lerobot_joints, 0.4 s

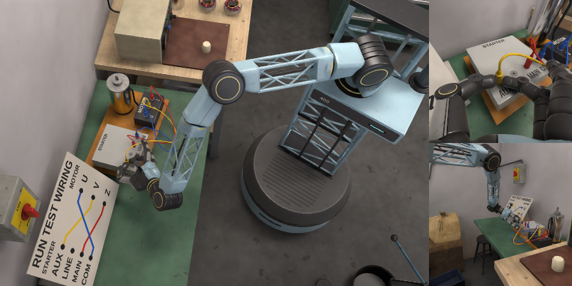R joints 47 84 34 72 66 -85 53, 673 -586 88, -25 -87 -43, -96 28 0, 8, tips 0 -19 159, 30 94 176, 0 13 161, -30 95 176. Torso joints 680. Base. Camera 1131 -17 1690, -40 -19 -90, -53 84 6
{"j1.pos": 46.9, "j2.pos": 83.7, "j3.pos": 33.8, "j4.pos": 72.4, "j5.pos": 66.1, "j6.pos": -84.6, "j7.pos": 52.5, "grip.pos": 5, "thumb_x.pos": 0.0, "thumb_y.pos": -18.6, "thumb_z.pos": 158.6, "index_x.pos": 30.3, "index_y.pos": 94.5, "index_z.pos": 176.3, "middle_x.pos": 0.0, "middle_y.pos": 12.7, "middle_z.pos": 160.6, "ring_x.pos": -30.3, "ring_y.pos": 94.9, "ring_z.pos": 175.9, "t1.pos": 680.2, "forward.pos": 0.0, "left.pos": 0.0, "turn_left.pos": 0.0}

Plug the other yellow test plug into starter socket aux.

{"j1.pos": 47.4, "j2.pos": 81.0, "j3.pos": 34.3, "j4.pos": 74.6, "j5.pos": 67.2, "j6.pos": -85.3, "j7.pos": 52.0, "grip.pos": 16, "thumb_x.pos": 0.0, "thumb_y.pos": -25.0, "thumb_z.pos": 157.7, "index_x.pos": 30.3, "index_y.pos": 111.5, "index_z.pos": 167.3, "middle_x.pos": 0.0, "middle_y.pos": 22.3, "middle_z.pos": 159.6, "ring_x.pos": -30.3, "ring_y.pos": 114.9, "ring_z.pos": 164.9, "t1.pos": 680.6, "forward.pos": 0.1, "left.pos": 0.0, "turn_left.pos": 0.0}
